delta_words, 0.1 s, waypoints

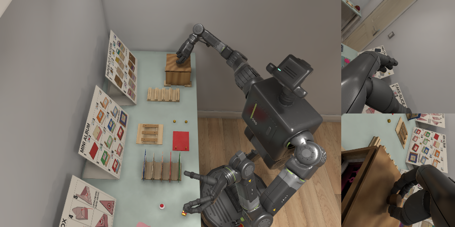R 72 1239 1389, -56 82 12, -22 0 -98, 18, tips 15 29 124, 24 62 125, 6 62 125, -10 43 56, -22 42 51. L 68 897 375, -100 0 3, 3 5 100, 96, tips 15 12 123, 21 -106 124, 4 -106 125, -13 -107 122, -28 -104 102. Base. Camera 1393, 1 79 61, 100 -1 0

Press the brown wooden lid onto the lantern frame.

R right 1 down 5 close 14t502519494i498489496m500492497r500499500l501499501 L right 0 tipaway 0t500500500i500500500m500500500 B500500500
